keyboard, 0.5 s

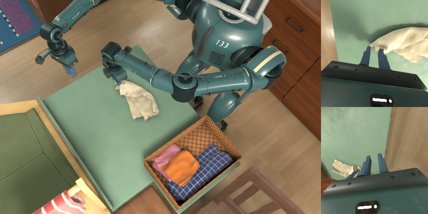R -318 1112 660, 16 97 -21, -77 25 59, 20. L -138 1165 660, 0 100 1, 61 0 -79, 22. Base. Camera 1212, 4 91 42, 100 -4 0

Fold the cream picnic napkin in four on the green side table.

L> d28 r34 s45 q4 z3
